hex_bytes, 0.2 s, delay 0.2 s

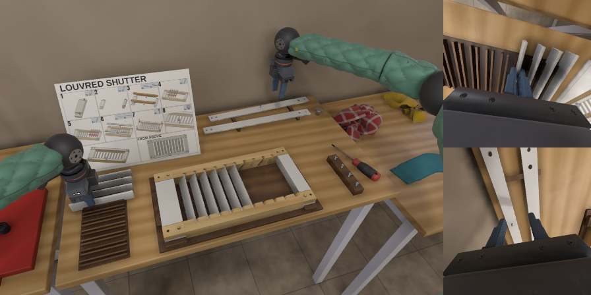R 231 628 966, 0 100 -1, 32 0 -95, 47. L -386 700 489, 0 100 0, -28 0 96, 5. Base. Camera 736, 0 70 72, 100 -1 0

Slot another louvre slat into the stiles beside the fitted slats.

80080080080080080093175E7DE66E7D77F877FFFF800800800
